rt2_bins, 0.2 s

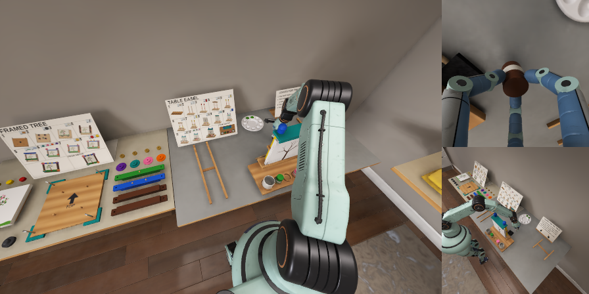R 552 -348 856, 15 -10 -98, 49 -86 16, 31, tips 0 -24 146, 20 11 146, -20 12 147. Base. Head -17 53. Camera 39 188 1562, 58 -18 -79, -30 -96 0

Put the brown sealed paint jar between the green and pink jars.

0 128 128 128 128 128 128 227 128 128 128 128 128 128 128 128 128 128 128 128 128 128
